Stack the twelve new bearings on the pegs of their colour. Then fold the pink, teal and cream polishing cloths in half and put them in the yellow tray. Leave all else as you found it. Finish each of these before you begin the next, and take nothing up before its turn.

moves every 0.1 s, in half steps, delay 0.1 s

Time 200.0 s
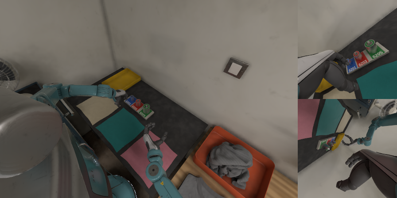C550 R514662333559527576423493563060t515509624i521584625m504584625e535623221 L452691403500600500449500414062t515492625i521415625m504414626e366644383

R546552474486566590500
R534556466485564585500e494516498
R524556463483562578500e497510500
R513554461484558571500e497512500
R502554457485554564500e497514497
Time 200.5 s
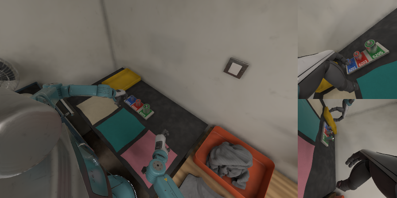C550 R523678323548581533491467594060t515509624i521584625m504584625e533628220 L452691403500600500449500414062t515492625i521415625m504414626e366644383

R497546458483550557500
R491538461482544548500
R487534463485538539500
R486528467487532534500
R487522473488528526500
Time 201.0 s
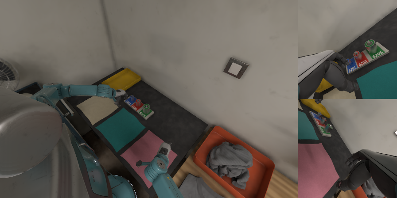C550 R520690311514599507542487590060t515509624i521584625m504584625e533632220 L452691403500600500449500414062t515492625i521415625m504414626e366644383

R489516480490522521500
R490510487494514513500
R497504492496506507500
hold
R500500500
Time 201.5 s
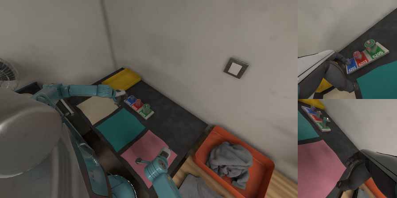C550 R517693307500600500555500583060t515509624i521584625m504584625e532633219 L452691403500600500449500414062t515492625i521415625m504414626e366644383

hold
hold
R500504500t500504500i500497500m500497500 L506500490500502500500t501497500i500503500m500504500
R500508500i500498500m500499500 L512502476500504500500t501495500i500505500m500505500
R500516500t501515499i500491500m500496500 L526504454500508500500m500505500
R498522499t500501500i500499500m500499500 L536504433500512500500t500496500i500503500
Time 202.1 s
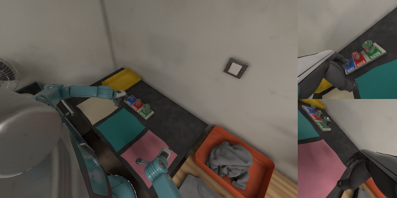C550 R517695307500600500555500583054t515513624i521582625m504582625e532634219 L454691400500600500447500415056t515489625i521418625m504418626e367645383

R498526499t500510499i500492499m500495499e496508502 L540504426500514500500t500495500i500503500m500503499
R500526500t499496500i500501500m500498500e496508505 L541504425500514500500t500499500i500501500m500501500
R500526500e495510503 L541506425500514500500t500497500i500503500m500502500
R499526502 L541506425500514500500t500501500i500499500m500499500
R500526500 L541506425500514500500i500499500
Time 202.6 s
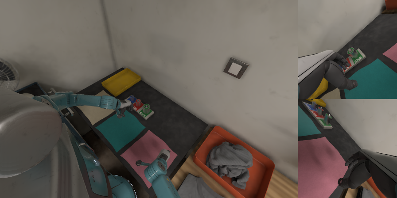C550 R517702307500600500555500583047t515516624i521578625m504579625e531636220 L465693380500600500437500423048t515485625i521422626m504421626e377656379

R498526499 L541506425500514500500m500499500
R498526499 L540504426500514500500
R500526500 L540504426498514499500
R500526500 L540510426498514499500e551524475
R500526500 L539516428500516500500
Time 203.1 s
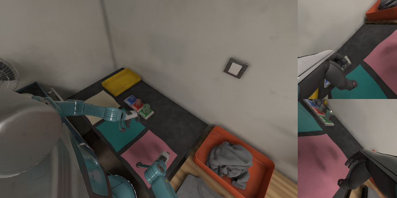C550 R517709307500600500555500583049t515515624i521579625m504579625e529640220 L475694360500600500427500431050t515486625i521421626m504420626e390665371

R497526500 L533530431500514500500
R498526499 L528544434500510500500
R500526500 L521558442500508500500
R500526500 L518566452500510500500
R500526500e496508507 L510576469
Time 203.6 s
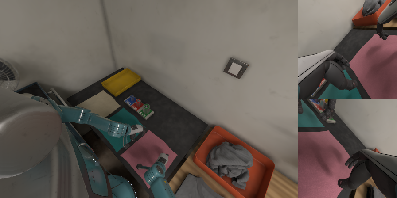C550 R516716307500600500555500583049t515515624i521579625m504579625e527644220 L483705343500600501420500440050t515486625i521421626m504420626e399672362

R500524500500502500500 L504578483498502499500
R499518502 L501560493
R499512502 L500538497e494500498
R500506500 L500516500
L499506502
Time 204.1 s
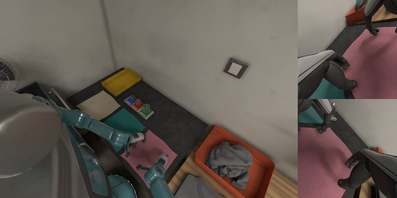C550 R516721307500600500556500583049t515515624i521579625m504579625e526646222 L484720339500600500419500441050t515486625i521421626m504420626e398674358

hold
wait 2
R500502500 L500502500
R500510500501500498500 L500508500501500498500
R500514500 L500514500
R500514500 L500514500
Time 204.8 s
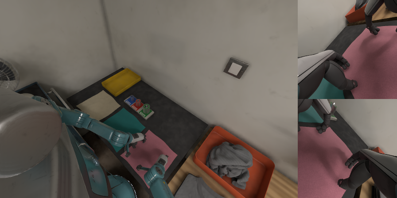C550 R516721307500600500556500583049t515515624i521579625m504579625e526647222 L483721339501600500419501441050t515486625i521421626m504420626e397674358

R500510500 L500510500
R500508500 L500508500
Rm500501500
Lt500499500
Rt501500501 Lm501500500
L500506500
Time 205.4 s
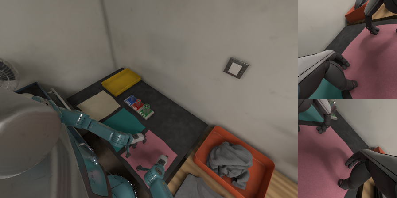C550 R516723307501600501556499583049t514514624i521579625m504579625e525648222 L484723339501600500419501441051t515486624i521421626m504421625e397675357

R500506497t501503500i500498500m500499500 Li500501500m500501500
Rt501511499i500493499m500496500 Lt501490499i500506499m500504499
Rt502519497i500488498m500494499 Lt502481497i500512498m500506498
Rt502521496i500488498m500493499 L499504502t502475495i499514497m500508498
Rt503525494i500487497m500491498 Lt503470492i499516496m500509498
Rt502515497i500492499m500493499 Lt501483495i500510498m500508499
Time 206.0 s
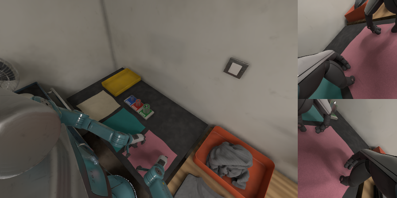C550 R516723307501600500556499583019t516534621i521564623m504572624e525648222 L484723339501600500419501441015t516463620i520437622m504429623e397675357

Rt500506499m500494500 L500502500t499514504i501493503m500498502
Rt499498502i500500501 L498504499m500497503
R498504499t499495502i500502501 L500508500i500490503
R500506500t499494502i500502501 L500510500t499510502i500492502m500497502
Rt499494502i500502501m500497501 Lt499510502i500491502m500495502
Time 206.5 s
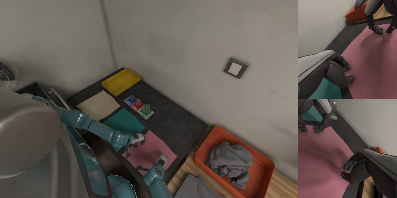C550 R516723307501600501556499583013t516536622i521561623m504567624e525648222 L484723339502600501419502441023t515471623i521434624m504432624e397675357

R500508497t499495502i500503501m500498501 L498508499t499511503i500491502
Rt499495502 L498506499t500512503i500490502m500494502
R498508496i500502501 Lt500513502i501490501
Rt499495502 Lt500514501m500496501
Lt500514501
R498506496t499494502i500502501 Lt500502501i500502500m500500499
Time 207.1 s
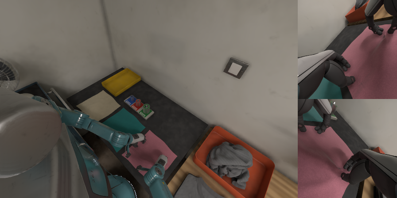C550 R517723307501600501556498583015t516535623i521563624m504566625e525648222 L484723340502600501419502441031t515473624i521425626m504429626e397675357

Rt499493501i500503500m500501500 Lt501494499i499507499m500503499
Rt499491501i500504500 Lt501485497i499513498m500506499
Ri500505500m500502500 Lt502479494i499517496m500508498
Rt500490502i500504501 L496506499t501484495
Rt500489502i500504501m500502501 Lt499514503i500499501m500497501
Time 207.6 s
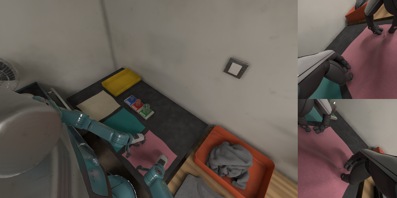C550 R516723307501600501556499583019t515533623i521566624m504567624e525648222 L484723339502600501419502441006t516457620i521436624m504436624e397675357

Rt500495502 L498504499t499516505m500496502
R500508497t500503500i500498500m500499500 L500506500t499514504i501494502m500498502
Rt501510498i500493499m500496499 Lt499507502i501495502m500499502
Rt501514496i500490498m500494499 Lt499508502i501495502m500499502
Rt502522492i500486495m500492497 L500506500t500505501i500498501m500499501
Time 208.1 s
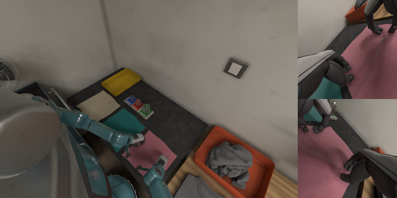C550 R516723307501600501556499583017t515533623i521565625m504566625e525648222 L484723339502600501419502441015t515466623i521437624m504436625e397675357

R501506498t502520492i499485495m500492498 Lt500495500i500502500m500501500
Rt501510496i499490497m500495499 Lt501487497i500507498m500504499
R500504497t501505498i500493498 L498506499t502483495i500509497m500505498
R500506497t501502500i500494499 Lt501487496
R500508497t500499501i500497499m500498500 Lt499512503i500494502m500500501
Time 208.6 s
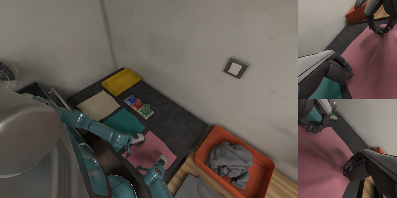C550 R516723307501600501556499583000t516546620i521559623m504561624e525648222 L484723339501600501419502441000t516455620i521444623m504438624e397675357

Rt500503499i500494498m500497499 Lt499512504i500496503m500501502
R500506497 L498506499t500505502i500496501m500498501
Rt500503500i500495499m500498500 Lt501494499i500502500m500501500
Lt501488496i500505498m500503499
Rt501510496i499490497m501495499 Lt502482493i499511496m500506498
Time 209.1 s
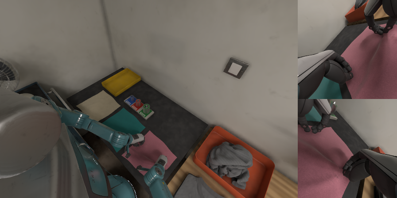C550 R517723307501600501556499583000t517546621i521558624m504560624e525648222 L484723339502600501419502441001t516457622i521443624m504439624e397675357

R498508496t502516492i499486494m501492497 L497506500t502480490i499514494m500508497
Rt501515493i499486495 Lt502485493m500506498
R500500500500500500500i499487495m500493498 L500500500500500500500t500512505i500495502m500499503
Lt501505502i500501500m500497502
Ri499486495m500494498 Lt502492497i500509497m500502499
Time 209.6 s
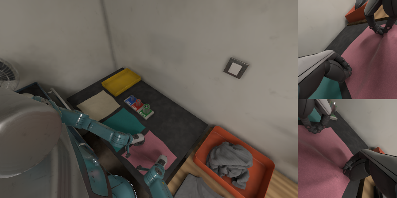C550 R516723307501600501556498583000t516549620i520556624m504557624e525648222 L484723339502600501419502441000t515455622i521443624m504444624e397675357

Rt502513494m500493497 Lt503479490i499515494m500506497
hold
Rt503509497i500489496m500498500 Lt500511504i500498502m500497503
Rt502504499i500492497m500500501 Lm500496503
Rt502501500i500494498
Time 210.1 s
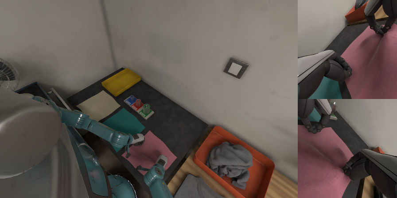C550 R516723307501600501556498583000t514550620i520556625m504554623e525648222 L484723339502600501419502441000t515456622i520444625m504445624e397675357

Rt502499501i500496498m500501500 Lt500505501i501497501
Rt501497501i500497499m500501500
Rt501496502i500498500m500502501 Lt500504501i501497501m500498501
Rt501495502i500499500 Lt500504501
Lt500504501
Rt501496501 Lt500504501
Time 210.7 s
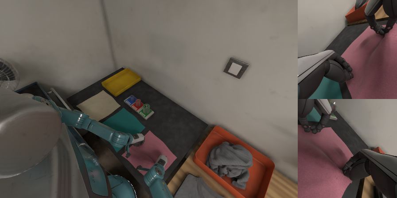C550 R517723307501600501556498583000t515545622i521556625m504556625e525648222 L484723340502600501419502441003t515462624i521444625m504444625e397675357

Rt501496501i500501500m500501500 Lt500505501
Rt501499501i500499500m501500500 L500502500t500506501i500496501m500496501
Rt502510496i500492497m500497498 L500496500t500507501i500495501
Rt503520491i499485494m500493497 L501490498t500508501i500494501m500494501
Rt504524487i499483492m500491496 L504486495499496502500t500508500i500493500m500493500
Rt504522488 L505488491497492503500t500501499i500499499m500499499
Ri498483492 L504494493t500503499i500496499m500496499
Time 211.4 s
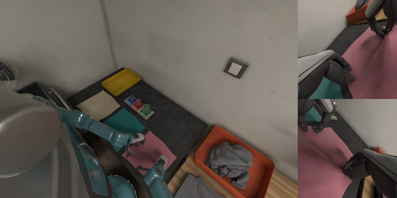C550 R517723307501600501556498583000t514549621i522554624m504553623e525648222 L484721339501600500420501440018t515470625i522437626m504437626e398675357

Rt504518490i495486493 L503498497t500508500i500491500m500491500
Rt503515492i495491495 Lt500514500i500485500m500485500
Ri497491496 Lt500517500i500483500m500484500
Ri500490495 Lt500518500i500483500m500483500
Rt505511494 Lt500514500i500487500m500486500
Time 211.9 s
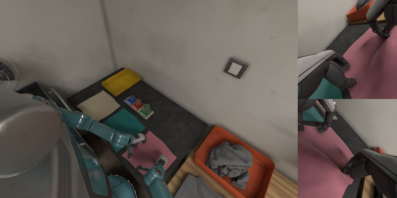C550 R517723307501600501556499583000t513558617i521547621m503552623e525648222 L485720338500600500421500438046t515483624i522422626m504422625e399675356

Rm501493497 Lt500509500
Lt500500499i500501500m500501500
Lt500503500i500498500m500498500
Rt504512493
hold
hold
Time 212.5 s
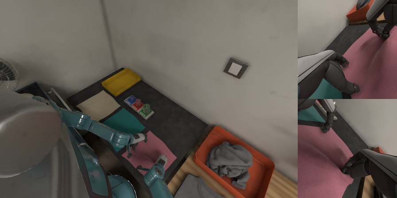C550 R517723307501600501556499583000t514558617i522546621m503552623e525648222 L485720338500600500421500438074t515498624i522409626m504409626e399675356

hold
R500494500
R500488500t503506497i498493497m501495498
R498482499499504502500t502489504i499504501m501503500
R500480497497506503500t501481506i500508503m501504501
R500486497t501475507i501515504m500510502
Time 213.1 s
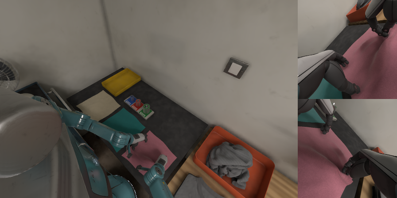C550 R516721307501600501557499582000t514558617i522547622m503552624e525647221 L485720338500600500421500438076t515499624i522408626m504408625e399675356

R500494500t501471507i500517503m500509500
Rt501465508i500519503m500515501
Rt501464509i501524504m500520503
Rt499460508i502528506m500524503
Rt501476501i500520502m501516501
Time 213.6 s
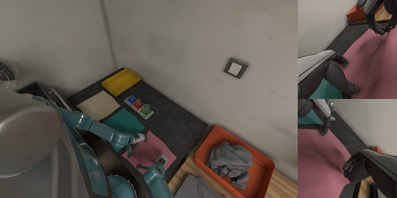C550 R516719307500600500558500581015t514534623i522563624m503566624e526646221 L485720338500600500421500438076t515499624i522408626m504408625e399675356

Ri499511500
Rt501494501i498505499
hold
hold
hold
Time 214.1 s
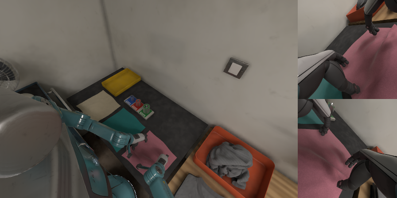C550 R516719307500600500558500581056t515511625i521582625m504582625e526646221 L485720338500600500421500438076t515499624i522408626m504408625e399675356

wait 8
R502506501500502500500 L502504501
R505518504 L502510504
R503524505 L502514504
R500522503 L500516503
R500516500 L500514500
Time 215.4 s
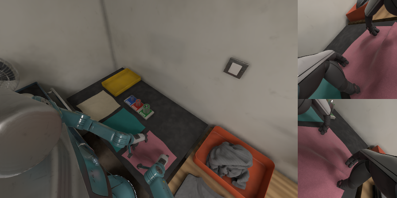C550 R517723308500600500559500581056t515511625i521582625m504582625e525648222 L485722339500600500421500438076t515499624i522408626m504408625e399675355

L498510499
Rt501501499 L498510499
L498508499t500499500
R500508497t501502500m500501501
R500506497m500502501 L498506499t501499500
Rt501504500i500499500m500500501
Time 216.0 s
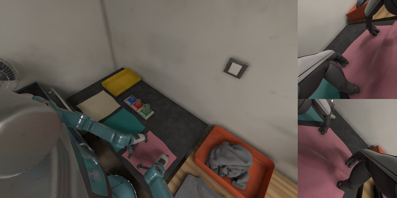C550 R517723308500600500559500581057t515510624i521582625m504582625e524649222 L485723339501600500421501438076t515499624i522408626m504408625e399676355

Rt501507500i500496500m500498500 Lt501495500i499501500m500502500
R500506500t501511500i500493500m500497500 Lt501491500i499504500m500504500
Rt501512499i500493499m500496499 Lt501488500i499506500m500505500
Rt501512499i500494499m500495499 Lt501489500i500506500m501506500
R501504498t501511499i500495500m500495500 Lt501489500i500506500m501507500
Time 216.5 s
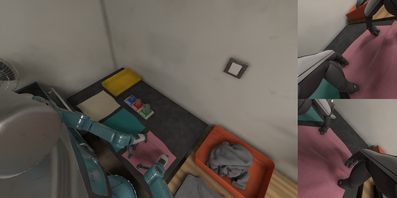C550 R517723308500600500559500581046t514515624i521575625m504578624e524648222 L485723339501600500421501438067t515493624i521412626m504410625e399676355

Rt501511499i500496500m500496500 Lt500490500i500507500m500507500
Rt501510499i500495500m500496500 Lt500490500i500507500m500507500
R501506498t500507499i500494499m500495500 Lt500490500i500507500m500506500
Rt500503500i500496500 Lt501490500i500507500m500505500
L499506502t501490499i500507499m500505500
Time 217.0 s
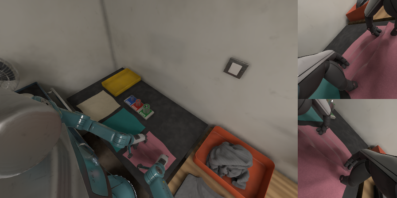C550 R517723308500600501559499581029t516528623i521572625m504572625e524649222 L485723339501600500421500438054t515487625i521418626m504418625e399676355

Rt500499500 Lt501490499i500507499m500504500
R500508497t500498500i500498500 Lt501490499i500507500m500505500
Rt500497501i500499500 Lt500491499i500506500m500506500
Rt500498501m500501501 Lt500492499i500505500m500507500
R498506496t500503500i500497500m500499500 Lt500493499i500507499m500506499
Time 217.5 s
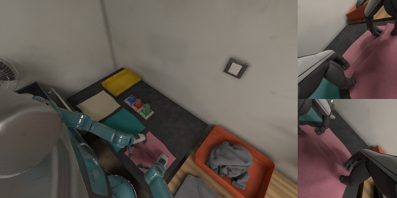C550 R517723308500600501559499581029t516527624i521571625m504571625e524649222 L486723339501600500421501438035t516475623i521425625m504425625e399676355

Rt500505499i500495499m500498500 Lm500505499
L497508497500500503500t500499500i500505499
Rt500506499i500493499m500497500 Lt500497500i500506499m500504500
Rt500505499 Lt500496499i500506499
R498508496t500505499i499495499 Lt500495499i500507499m500503500
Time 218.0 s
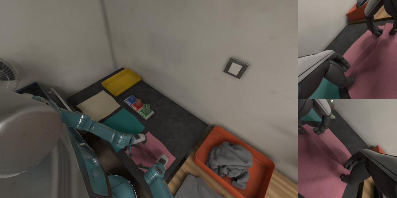C550 R517723308500600501559499581021t516532623i521567625m504570625e524649222 L486723339501600500421501438027t515472623i521429625m504431624e399676355

Ri500496499m500496499 L496506499t501495499m500503500
Rt500503500 Li500504500
Ri500498500 Lt500497500i500504500m500502500
Rm500496500 Lt500497500i500505500m500502500
Rt500502500i500498500m500495500 L497508500t500497500m500502500
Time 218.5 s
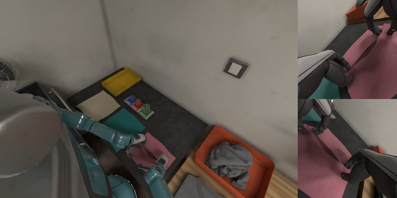C550 R517723308500600501559499581014t516536622i521562624m504568624e524649222 L486723339501600500421501438018t516467622i521433625m504435624e399676355

Lt500497500i500505499m500503500
Rt500503499i500497499 Lt500497500i500505499
Rm500495499 Lt500497499i500505499m500502500
Lt500497499i500506499m500502500
Lm500502500
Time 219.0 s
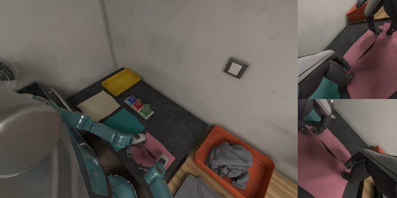C550 R517723308500600501559499581009t516539622i521560623m504567625e524649222 L486723339501600500421501438011t516463622i521435624m504438624e399676355

Ri500499500
Lt500499500i499505499m500502500
hold
R498506496500500500500 Lt500499500
R497504495501500498500t500501500 L493506496501500498500t500498500i500505499
R497504495503500497500i500499500m500497500 L493504496504500495500m500502500
R498504496505500497500 L494504498505500497500
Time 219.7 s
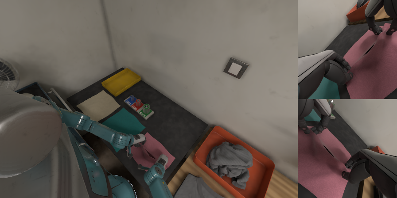C550 R517723308501600502558498581007t516540622i521560623m504564624e524649222 L486723339503600501421503438006t516460622i521440624m504439624e399676355

R498504496505500497500t500501500i500498500m500498500 L496504499505500497500t500498500i500503500
Lm500502500
R498502499t500501500 L497504500500500500500i500504499
Rt500502500i500498500m500499500 Lt500497499i500505498m500503499
Li500505499
Ri500498500m500499500
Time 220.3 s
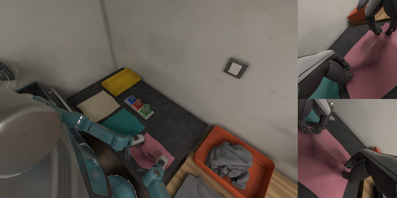C550 R517723308504600505558494581004t516540622i521559624m504562624e523650220 L485723339505600504422506438003t516460622i521441624m504441625e397676354

Rt500503499i500497499m500498500 L499502502
hold
Lm500502500
hold
Lt500497499
Lm500502499
R500500497 L498500499t500496499i499504498
R500498497 L498498499
R501496498 L500496500
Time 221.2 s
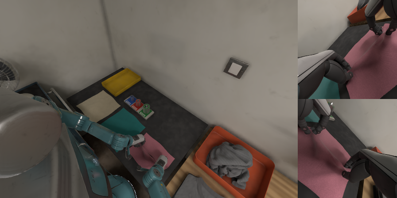C550 R517723308503600505558494581003t516541622i521558624m504560624e523650220 L485723339505600504422506438001t516459622i521443624m504443624e397676354

R502494501 L499494502
R502490501 L500490503
R500486500m500499500 L500486500
R500484500 L500484500
R500482500 L500482500i500503500
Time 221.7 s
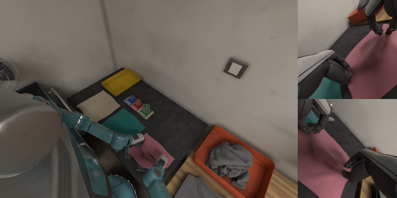C550 R517721308503600505558494581002t516542622i521558624m504559624e524649220 L485720339505600504422506438000t516459622i520444624m504443624e397676355

R500480500i499497500 L500478500
R500476500 L500476500
R500474500 L500474500m500502500
R500472500t500503500i500497499m500499500 L500472500t500496499i500503499
R500472500 L502472501
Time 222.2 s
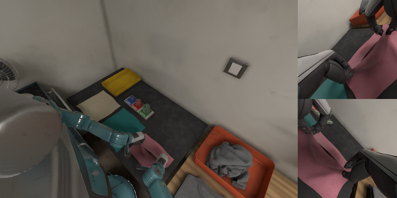C550 R517714308503600505558494581001t516542622i520557624m504559624e526646219 L485713339505600504422506438000t516459622i521444624m504444625e398675356

R500474500 L501474498t500495499m500502499
R500478500t501504499i500496499m500498500 L501478498i500504499
R500484500 L500484500
Rm500498499 Lm500503499
Rt501504499m500498499 Lt500495498
